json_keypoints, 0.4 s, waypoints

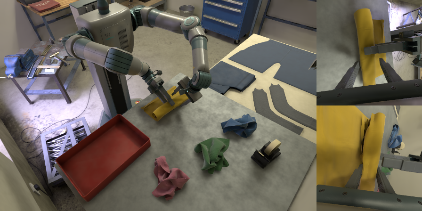R 589 -17 40, 85 -1 -53, 53 -1 85, 43. L 611 25 72, -53 1 -85, -85 1 53, 69. Base. Camera 1134 -585 887, -51 45 -73, 70 71 -5
{"right": {"points": [487.1, -15.1, 103.5, 572.4, -16.6, 13.4, 605.8, -17.1, 67.2]}, "left": {"points": [674.5, 23.9, 174.0, 573.3, 25.9, 95.7, 649.1, 24.7, 48.5]}, "base": [0.0, 0.0, 0.000]}

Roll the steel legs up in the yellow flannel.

{"right": {"points": [486.5, -15.1, 104.4, 574.7, -16.3, 18.7, 602.8, -17.0, 64.4]}, "left": {"points": [655.3, 23.9, 145.2, 554.0, 25.6, 66.8, 629.9, 24.4, 19.7]}, "base": [0.2, 0.0, 0.000]}
